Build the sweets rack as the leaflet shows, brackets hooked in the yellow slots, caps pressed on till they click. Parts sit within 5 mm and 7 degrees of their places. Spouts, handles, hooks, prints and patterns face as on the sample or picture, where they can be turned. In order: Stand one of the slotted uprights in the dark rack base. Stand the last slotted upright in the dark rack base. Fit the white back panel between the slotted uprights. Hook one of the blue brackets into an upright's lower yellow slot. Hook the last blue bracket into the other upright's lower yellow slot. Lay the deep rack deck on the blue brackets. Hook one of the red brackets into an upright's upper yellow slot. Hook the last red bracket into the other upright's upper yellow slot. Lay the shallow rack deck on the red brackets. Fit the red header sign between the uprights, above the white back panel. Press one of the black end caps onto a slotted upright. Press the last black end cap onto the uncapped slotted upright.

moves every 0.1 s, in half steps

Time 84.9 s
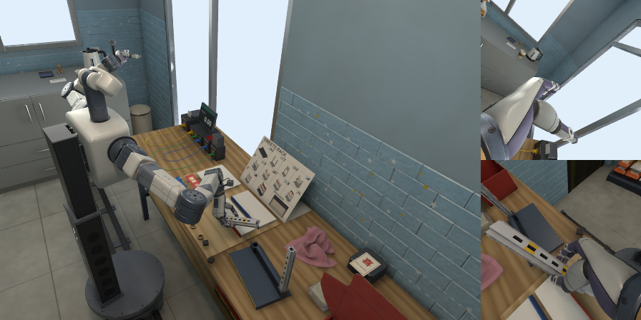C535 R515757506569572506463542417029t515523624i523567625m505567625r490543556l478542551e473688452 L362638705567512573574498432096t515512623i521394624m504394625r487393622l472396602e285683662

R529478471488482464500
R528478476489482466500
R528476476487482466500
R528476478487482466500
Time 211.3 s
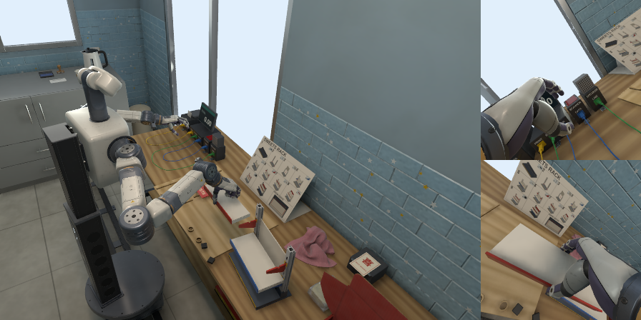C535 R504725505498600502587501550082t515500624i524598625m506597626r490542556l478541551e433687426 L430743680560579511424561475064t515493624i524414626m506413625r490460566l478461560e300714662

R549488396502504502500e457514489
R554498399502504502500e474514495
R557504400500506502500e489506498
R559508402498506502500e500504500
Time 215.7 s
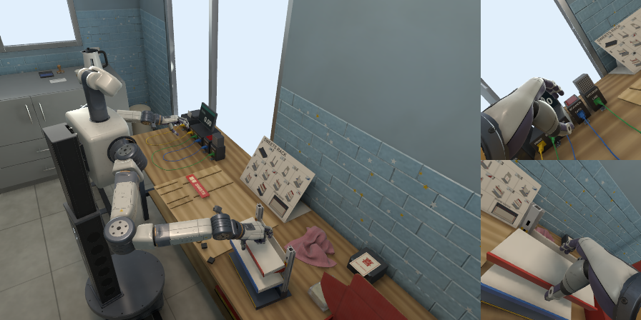C535 R535732457528595515586468539095t515492624i524602625m506602625r490540566l478539560e422697425 L430743680560579511424561475064t515493624i524414626m506413625r490460566l478461560e300714662

R491492496512500471500
R489492496510500471500
R491492498509500474500
R493494497508500480500
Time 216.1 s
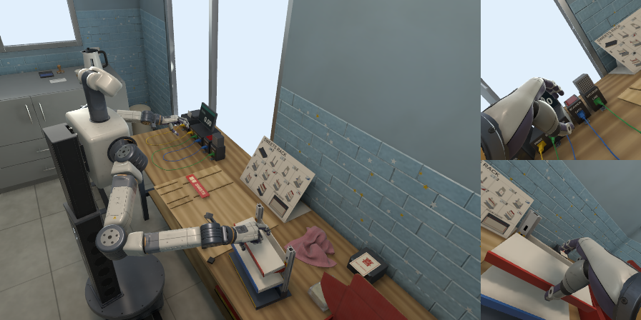C535 R534731456546586521578450536094t515492624i524602625m506602625r490540566l478539560e414708427 L430743680560579511424561475064t515493624i524414626m506413625r490460566l478461560e300714662

R500496502505500487500
R509500504503500493500
R514500507
R516500507
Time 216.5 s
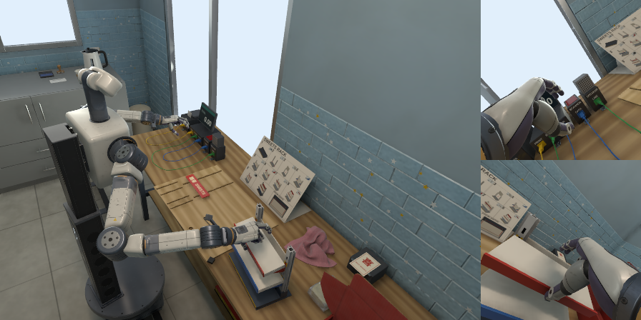C535 R535730457549584523576446535095t515491624i524602625m506602625r490540566l478539560e413712429 L430743680560579511424561475064t515493624i524414626m506413625r490460566l478461560e300714662

R516500507t500501500
R516502507
R513500505
R507500503t500502501
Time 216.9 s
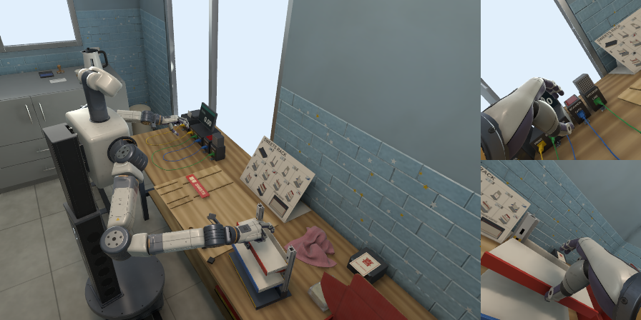C535 R538730458549584523576446535096t515491624i524602625m506602625r490540566l478539560e416711429 L430743680560579511424561475064t515493624i524414626m506413625r490460566l478461560e300714662

R495496497
R480488492
R468478486t500503501
R461472482
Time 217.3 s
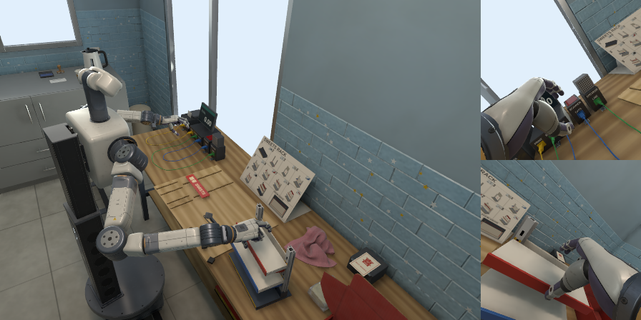C535 R534727456549584523576446535093t515493625i524602625m506602625r490540566l478539560e413711428 L430743680560579511424561475064t515493624i524414626m506413625r490460566l478461560e300714662

R461474482t500499500
R466478485
R477484488
hold
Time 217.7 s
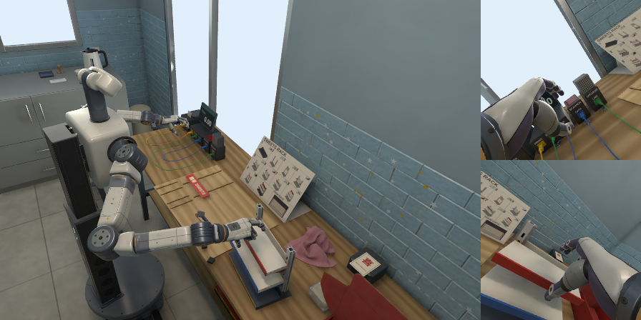C535 R528723454550584523576446535094t515492624i524602625m506602625r490540566l478539560e407710428 L430743680560579511424561475064t515493624i524414626m506413625r490460566l478461560e300714662

hold
hold
R491500524495498507500t500505500i500493500m500494500 L499510478t500506500i500493499m500494500
R480500551491496514500t500511500i500486500m500488500e499458486 L501522455498500502500t501517499i500482499m500482500
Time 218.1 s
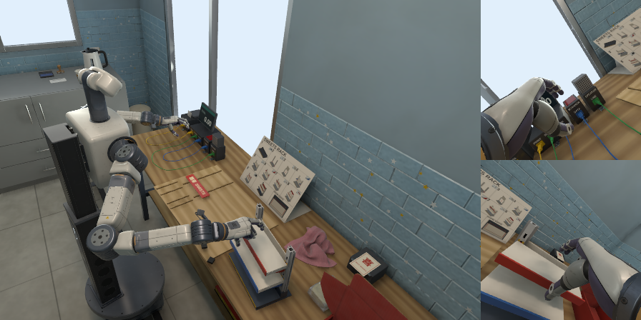C535 R527723456547586522577449537087t515494625i524596625m506598625r490540566l478539560e406709427 L430744677560579511424560475072t515497624i524410625m506409625r490460566l478461560e300715662

R468500580486494521500i500487500m500488500e506434480 L500534431497500505500t501518499i500483499m500482500
R463500596483494528500i500487500m500488500e518424480 L501538416495500507500i500489499
R459504607482494530500t500505499i500487500m500488500e538426486 L500542404496500511500t500504499
R460506611482496530500t500510499i500487500m500488500e554440493 L503542399497498513500
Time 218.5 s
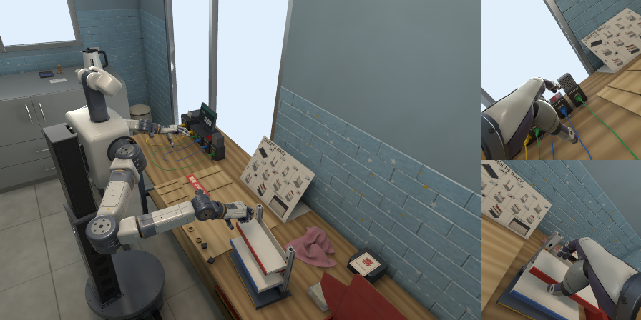C535 R518724476529595512584469545059t515506625i524578625m506581625r490540566l478539560e410695424 L429752660555583509421555474096t515512623i524394624m506394625r490460566l478461560e301725656

R460510611482496530500t500511500i500488500m500488500e567452498 L505540397495496513500
R460512609484496530500t500511500i500488500m500488500e578464504 L505536397495496513500
R458514611486496530500t500511500i500490500m500488500e590470512 L506532394494494518500
R460516611487496527500t500510500i500495500m500495500e598474518 L508530394494494520500
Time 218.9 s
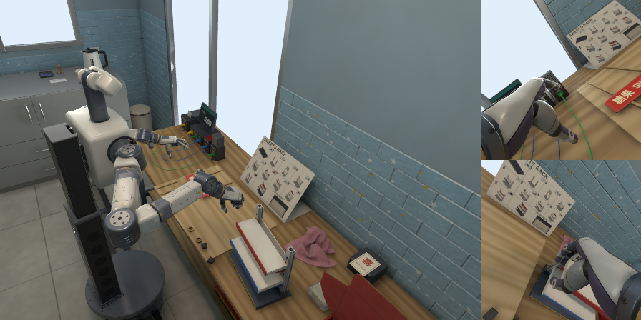C535 R509727497509600502586491550030t515520624i524564625m506566625r490540566l478539560e425687424 L430759639545589508417545468096t515512623i524394624m506394625r490460566l478461560e306738647

R462520610487496525500t500511500i500497500m500495500e608476528 L510528394494492520500
R462524608489498525500t500502500i500499500m500499500e613484540 L512526393494490522500
R460526609489498525500t500504499i499496499m500495499r500500499l501500499 L514522391493490524500
R460526609488498523500t500505500i500499500m500498500r499500500l501500500 L514520391491488526500
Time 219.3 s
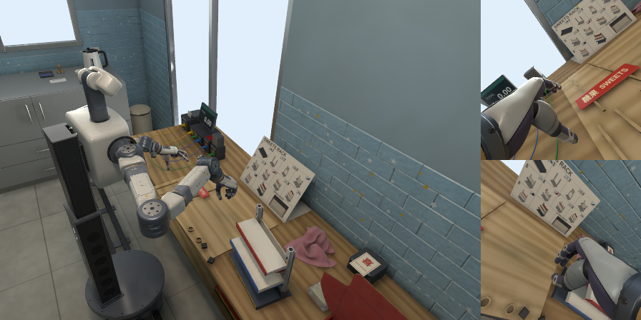C535 R501731519492599494585510551019t515527624i523561625m506562625r490540566l479539559e447683432 L432765617531595506413531461096t515512623i524394624m506394625r490460566l478461560e319752635

R460530609490498521500t500506499i500498500m500498499r500500499 L514518393491488526500
R462532608492498520500t501512497i499495499m500495498r500500498l500501498 L516516392492486528500
R461536606492498518500t500502500i500499500m500499500r500500501l500501500 L516514392492486530500
R463536604491498516500t500507498i500498499m500497499r500500499l500500499 L519514396492484530500e599522409
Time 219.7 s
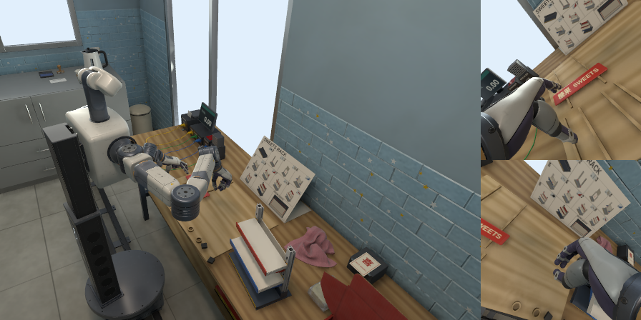C535 R493738541479597487582525551009t516535623i523559625m506559624r490540565l479540559e470680449 L434768595511599503413511451096t515512623i524394624m506394625r490460566l478461560e338761616

R463538604491498514500t499495502i501504501m500503502r500500501l500500501 L523524413493486526500
R463538604493496514500m500503501r500500501e576502617 L528534437494490522500
R461542606492496512500l500500501e565504623 L527540472495494513500
R461542606494498509500e553506626 L524538497
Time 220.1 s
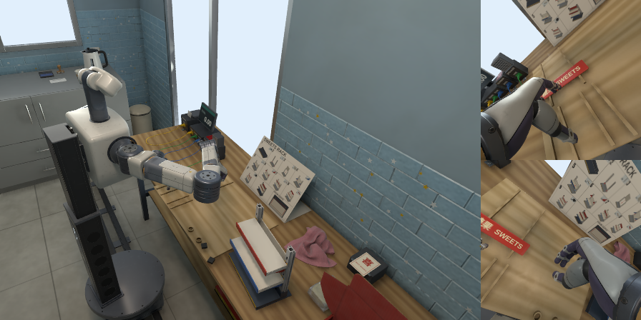C535 R485746561470594480578535551015t515531624i524562625m506562625r490540566l478539559e486680472 L439775584498600500416498445096t515512623i524394624m506394625r490460566l478461560e351763604

R461544606494498509500e543512626 L514526507
R463546604496498509500e530518622
R462546600497500507500e519522621 L500500502
R464548600497500505500
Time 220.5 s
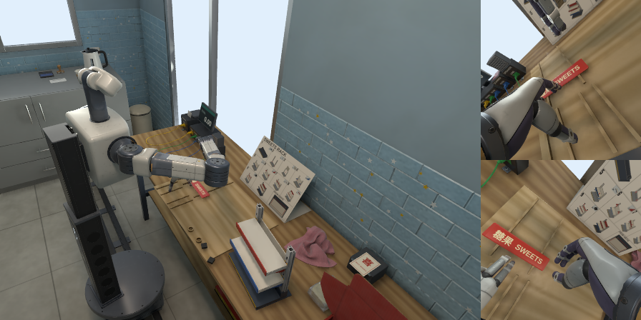C535 R477755582465591477576542550016t515531625i524562625m506562625r490540566l478539559e493683498 L440777585498600499416498445096t515512623i524394624m506394625r490460566l478461560e351763604

R464550600
R463552598498500502500
R465554585
R469556564500502502500
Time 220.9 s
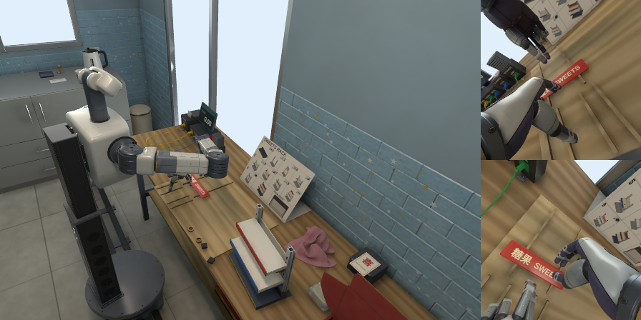C535 R470766601464590475575544550016t515531625i524562625m506562625r490540566l478539559e492691520 L440777585498600499416498445096t515512623i524394624m506394625r490460566l478461560e351763604

R474556534e487526546
R482548510e492520520
R491530498
hold
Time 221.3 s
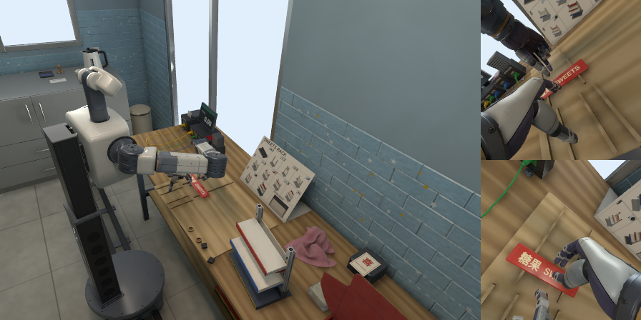C535 R467774603463590476575544549016t515531625i524562625m506562625r490540566l478539559e490695526 L440777585499600499416498445096t515512623i524394624m506394625r490460566l478461560e351763604

hold
hold
hold
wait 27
R500516500 L505520505
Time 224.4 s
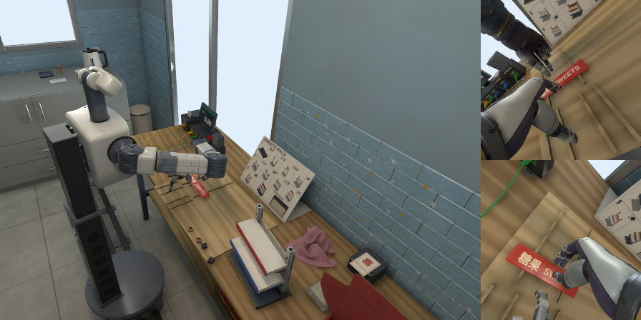C535 R467774603463590476575544549016t515531625i524562625m506562625r490540566l478539559e490695526 L440777585499600499416498445096t515512623i524394624m506394625r490460566l478461560e351763604

R502530502500502500500 L510538510500502500500
R502538500 L513542514
R500536500 L513530512
R498532500 L509516506
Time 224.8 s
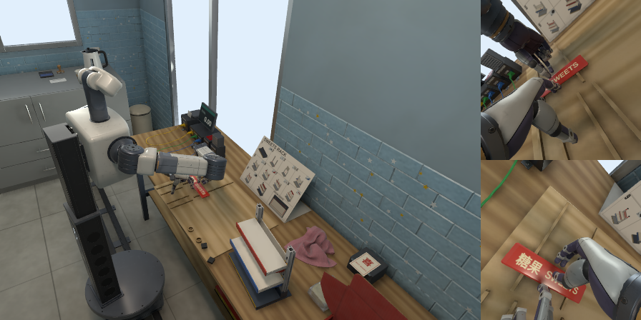C535 R467781603463590476575544549016t515531625i524562625m506562625r490540566l478539559e489699527 L442784587498600499416498446096t515512623i524394624m506394625r490460566l478461560e350763605

R500526500
R500516500 L500500500
R500506498
R491502494
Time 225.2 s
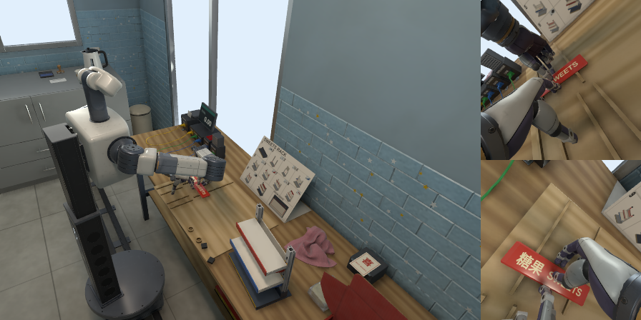C535 R467784603463590477576544549015t515531625i524560625m506562625r490540566l478539559e489701527 L443784587499600499416498446096t515512623i524394624m506394625r490460566l478461560e350763606

R483502489i500503501
R483496487
R485488487
R487482486496500503500 Lm500497500
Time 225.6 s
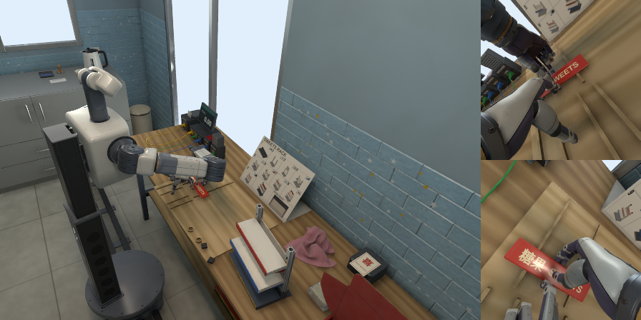C535 R464782601463590476575544549018t515531625i524564626m506564626r490540566l478539559e489701526 L442784587499600499416498446096t515512623i524395625m506395625r490460566l478461560e349763605

R487478488497500505500i500498499 Li500498499
R492478489495500505500
R490482490495500507500e504486497
R494488493i500499500
